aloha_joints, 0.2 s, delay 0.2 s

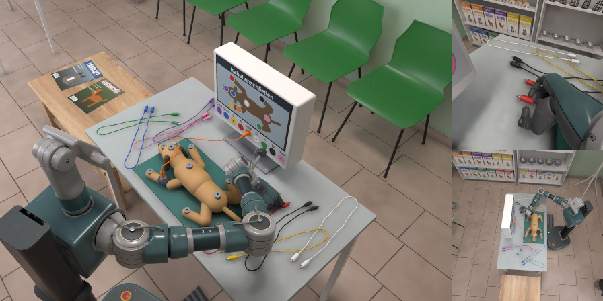R joints 80 53 -96 95 -136 102 -17, 580 -361 -4, 43 -17 -89, -34 -94 1, 12, tips 18 28 106, 17 66 108, 6 44 74, -10 40 66, -21 39 59. Torso joints 576. Base. Camera -258 -639 1209, 58 34 -74, 51 -86 0
[1.399, 0.920, -1.671, 1.664, -2.371, 1.789, -0.300, 0.12, 0.018, 0.028, 0.106, 0.017, 0.066, 0.108, 0.006, 0.044, 0.074, -0.010, 0.040, 0.066, -0.021, 0.039, 0.059, 0.576, 0.000, 0.000, 0.000]

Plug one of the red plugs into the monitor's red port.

[1.394, 0.920, -1.673, 1.662, -2.371, 1.782, -0.299, 0.14, 0.017, 0.027, 0.106, 0.017, 0.065, 0.108, 0.006, 0.044, 0.074, -0.010, 0.040, 0.066, -0.021, 0.040, 0.059, 0.576, 0.000, 0.000, 0.000]
